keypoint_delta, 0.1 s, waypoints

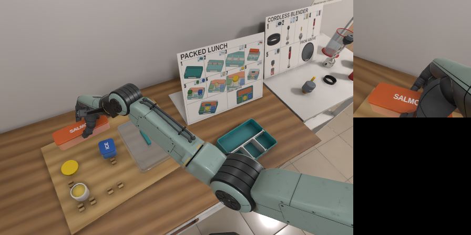R -278 609 392, -42 87 -27, -54 0 84, 31, tips 19 20 149, 19 89 150, 8 53 78, -13 49 71. Camera 1605, 6 80 59, 100 -8 0

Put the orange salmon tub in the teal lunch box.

R498490501494500510509501487t501518497i503481496m500500500r500500498
